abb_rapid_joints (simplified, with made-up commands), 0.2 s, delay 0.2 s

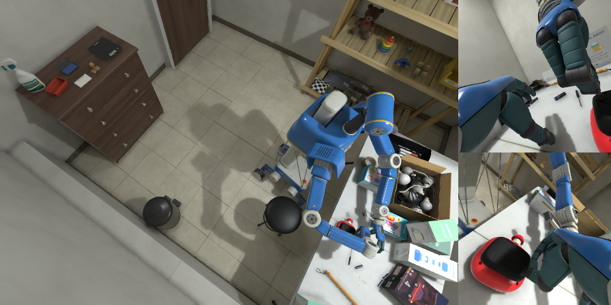R joints 32 60 -22 88 101 -89 -73, 522 -304 70, 0 0 -100, -8 100 0, 0, tips 18 38 106, 20 52 108, 7 43 65. L joints 66 5 -76 58 -10 -11 99, 627 -288 50, 20 -62 -76, -66 49 -57, 85, tips 15 3 124, 21 -97 125, 4 -97 125. Torso joints 506. Base. Camera -11 -936 1531, -26 28 -92, 70 71 2
T_ROB_R: MoveAbsJ [32.0,59.7,-22.0,87.7,101.4,-89.5,-73.2], v10, fine, tool0;
T_ROB_R: g_MoveTo 0.0;
T_ROB_R: Set_thumb [17.7,38.5,106.0];
T_ROB_R: Set_index [19.7,52.4,107.8];
T_ROB_R: Set_middle [6.5,43.4,64.9];
T_ROB_L: MoveAbsJ [66.5,5.0,-75.9,57.6,-10.5,-10.8,99.3], v10, fine, tool0;
T_ROB_L: g_MoveTo 84.9;
T_ROB_L: Set_thumb [15.2,3.1,124.3];
T_ROB_L: Set_index [21.1,-96.5,125.4];
T_ROB_L: Set_middle [3.7,-97.0,125.3];
Set_torso [505.9];
Set_base [0.0,0.0,0.0];

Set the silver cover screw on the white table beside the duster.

T_ROB_R: MoveAbsJ [32.1,59.8,-21.9,87.8,101.6,-89.7,-72.9], v10, fine, tool0;
T_ROB_R: Set_thumb [18.3,40.9,104.9];
T_ROB_R: Set_index [19.5,50.6,106.6];
T_ROB_R: Set_middle [6.5,43.4,64.8];
